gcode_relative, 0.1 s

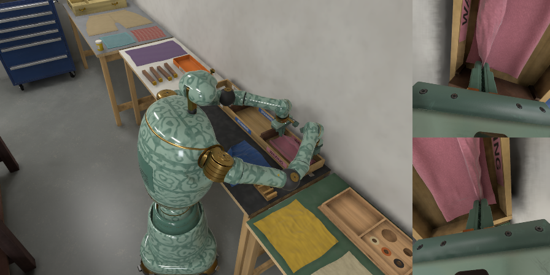R 665 -243 49, 21 -1 -98, 98 2 21, 2. L 661 -28 49, 20 1 -98, -98 -2 -20, 3. Base. Camera -320 -878 1155, 37 63 -68, 87 -50 1

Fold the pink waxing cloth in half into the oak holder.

T1 G91 G1 X2.9 Y-0.6 Z-3.6 A0.0 B0.0 C0.0 S0.0
T2 G91 G1 X2.4 Y-0.3 Z-3.5 A0.0 B0.0 C0.0 S5.4
